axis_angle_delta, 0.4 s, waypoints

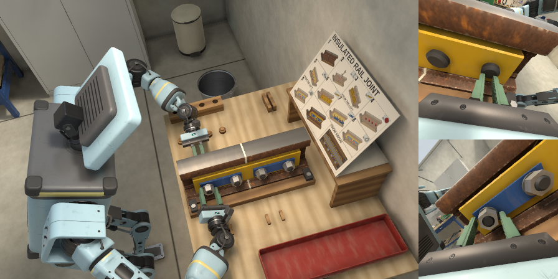R 457 -71 100, -1 100 1, 91 1 -41, 49. L 457 75 98, 2 -90 -43, -100 -3 1, 16. Base. Camera 458 -765 1316, 4 61 -79, 97 -21 -12

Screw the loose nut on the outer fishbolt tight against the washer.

right position: 0.3 -0.2 -0.1; rotation: 0.01 -1.00 0.00 50.4
left position: -0.1 -0.5 0.0; rotation: -0.69 0.28 -0.67 0.3
base: 0.0 0.0 0.0
